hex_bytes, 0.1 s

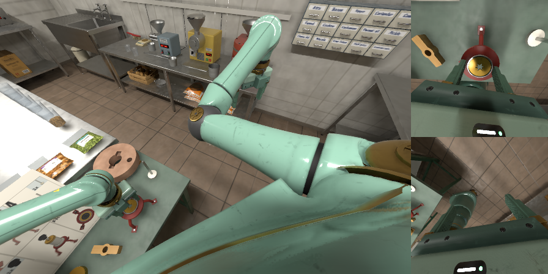R 162 333 446, 0 100 0, 90 0 44, 110. L -296 579 119, 0 100 -1, 62 0 79, 60. Base. Camera 683, 0 79 62, 100 0 0

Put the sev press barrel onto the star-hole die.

8008008008008008000008018007DD7FF7FD7E573B800800800
